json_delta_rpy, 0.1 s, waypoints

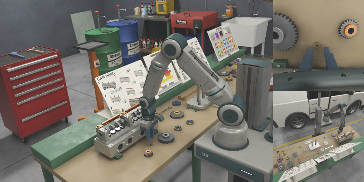R 173 -410 56, 0 0 -100, 99 15 0, 25. Base. Camera 1106 508 906, -63 -67 -40, -70 71 -9

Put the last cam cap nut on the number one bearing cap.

{"arm": {"position": {"x": -4.4, "y": -0.4, "z": -32.3}, "rotation": {"roll": 0.0, "pitch": 0.0, "yaw": -0.1}}, "base": {"forward": 0.1, "left": 0.0, "turn_left": 0.0}}
